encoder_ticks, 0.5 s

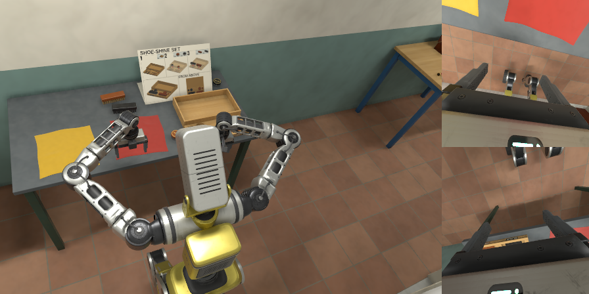R joints 115 54 -92 119 -68 98 -113, 353 -196 207, 0 0 -100, 0 100 0, 110. L joints 100 34 -88 88 98 -98 55, 482 152 167, 0 0 -100, 0 -100 0, 110. Torso joints 311. Base. Camera -393 302 1337, 52 -36 -77, -38 -91 17
3361,2658,998,3405,1276,3167,762,110,3189,2438,1050,3055,3168,930,2674,110,311,0,0,2048

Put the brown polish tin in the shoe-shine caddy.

3361,2658,998,3405,1276,3167,763,110,3189,2438,1050,3056,3168,931,2676,110,311,8,-2,1850
